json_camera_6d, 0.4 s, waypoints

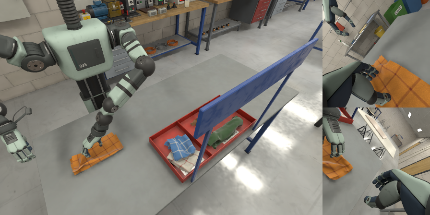R -532 184 666, 1 70 72, 61 57 -56, 35, tips 13 16 105, 18 63 105, 3 63 105, -11 63 102. L -334 204 813, 0 70 72, 79 -44 42, 55, tips 12 -6 104, 18 -73 106, 4 -73 105, -11 -73 102. Base. Camera 770, -1 -69 -72
{"right": {"position": [-0.532, 0.184, 0.666], "rotation": [0.795, -0.442, 0.416, 0.607, 0.567, -0.557], "gripper": 0.035, "thumb": [0.013, 0.016, 0.105], "index": [0.018, 0.063, 0.105], "middle": [0.003, 0.063, 0.105], "ring": [-0.011, 0.063, 0.102]}, "left": {"position": [-0.334, 0.204, 0.813], "rotation": [-0.612, -0.566, 0.552, 0.791, -0.442, 0.423], "gripper": 0.055, "thumb": [0.012, -0.006, 0.104], "index": [0.018, -0.073, 0.106], "middle": [0.004, -0.073, 0.105], "ring": [-0.011, -0.073, 0.102]}, "base": [0.000, 0.000, 0.000]}

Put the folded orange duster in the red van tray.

{"right": {"position": [-0.531, 0.184, 0.666], "rotation": [0.795, -0.442, 0.416, 0.607, 0.567, -0.556], "gripper": 0.035, "thumb": [0.013, 0.015, 0.105], "index": [0.017, 0.063, 0.105], "middle": [0.003, 0.063, 0.106], "ring": [-0.010, 0.064, 0.102]}, "left": {"position": [-0.334, 0.228, 0.836], "rotation": [-0.610, -0.568, 0.553, 0.793, -0.441, 0.421], "gripper": 0.055, "thumb": [0.013, -0.006, 0.104], "index": [0.018, -0.073, 0.106], "middle": [0.004, -0.073, 0.105], "ring": [-0.011, -0.073, 0.102]}, "base": [0.000, 0.000, 0.000]}
